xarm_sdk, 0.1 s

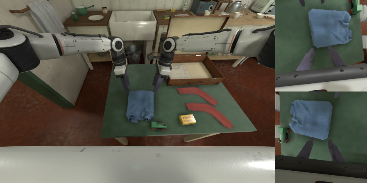R 502 -109 97, -17 16 -97, 98 -3 -17, 53. L 502 63 97, -18 -15 -97, -98 3 18, 54. Base. Head 0 55. Camera 142 0 561, 57 0 -82, 0 -100 0
right.set_servo_cartesian([502.1, -109.2, 96.6, -169.9, -8.7, 86.6])
right.set_gripper_position(354)
left.set_servo_cartesian([502.2, 63.1, 96.7, 169.5, -8.8, -89.8])
left.set_gripper_position(361)
base.move(0.0, 0.0, 0.0)
head.move(0.0, 55.0)

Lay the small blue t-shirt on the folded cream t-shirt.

right.set_servo_cartesian([505.2, -104.2, 88.6, -169.4, -8.7, 87.0])
right.set_gripper_position(328)
left.set_servo_cartesian([505.2, 58.1, 88.7, 169.5, -8.9, -89.9])
left.set_gripper_position(328)
base.move(0.1, 0.0, 0.0)
